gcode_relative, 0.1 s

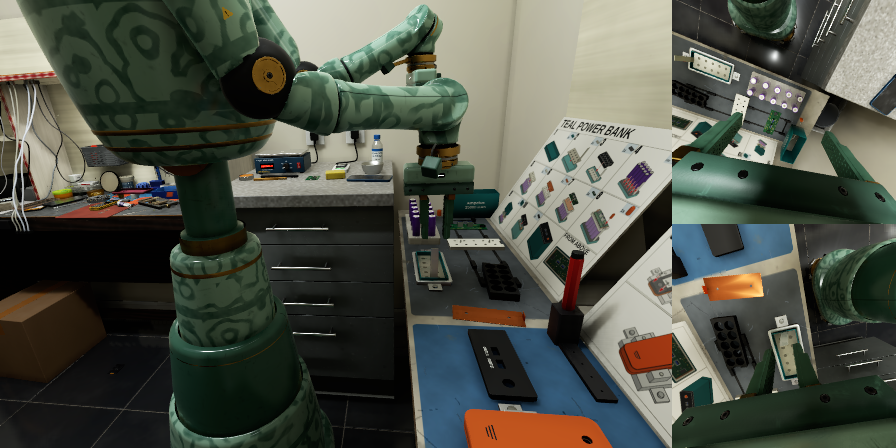R 420 -59 105, 1 1 -100, -99 15 -1, 26. L 456 242 268, 0 0 -100, 0 100 0, 110. Base. Camera 250 -648 338, -1 94 -33, 100 -1 -6

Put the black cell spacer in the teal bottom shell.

T1 G91 G1 X-0.1 Y-0.1 Z7.9
